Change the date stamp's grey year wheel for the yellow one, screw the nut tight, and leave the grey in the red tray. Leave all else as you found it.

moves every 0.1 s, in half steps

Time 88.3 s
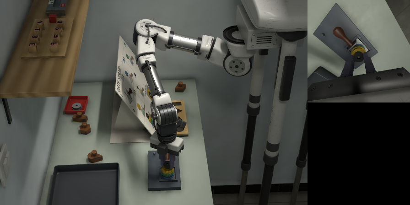C537 R498819581500600500584500446026e479728663

R500502500500612500500e501492499
R500502500500612500500
R500500500500614497500e503490497
R500500500500614497500
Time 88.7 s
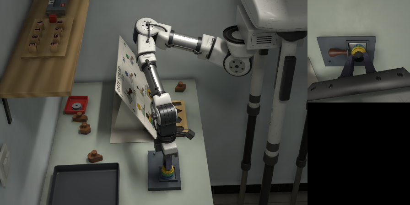C537 R498819581500600500516500401026e480727663

R500500500500612500500
R500500500500612500500e503490494
R500500500501612499500
R500500500501606499511e503488494
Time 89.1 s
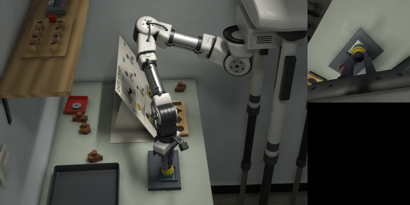C537 R498819581500600500438500421026e480725662

R500500500500566500500
R500500500500524500500
hold
hold
hold
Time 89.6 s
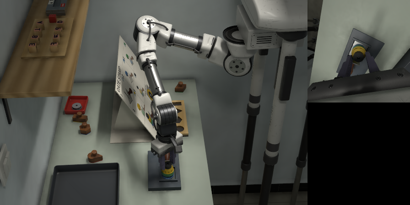C537 R498819581500600500424500435037e480724662

R500500500500454500500
R500500500499408501500e499508501
R500500500499388501500
R500500500499386501500e499508501
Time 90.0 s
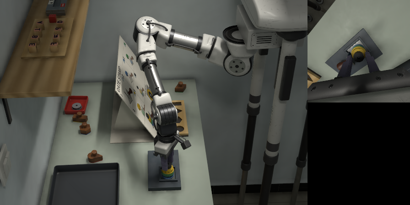C537 R498819581500600500468500405037e480726663

R500502500499388501500
R500500500499388501500e499508501
R500500500500388500500
R499500501500388503500e500506497
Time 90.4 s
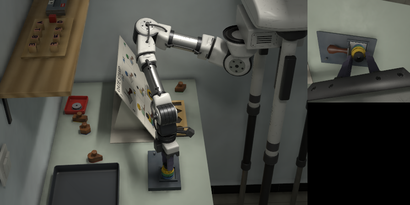C537 R498819581500600500549500413037e479728663

R499500501499388501500
R500500500499386501500e500504500
R500500500499386501500
R500500500500388503500e499504499
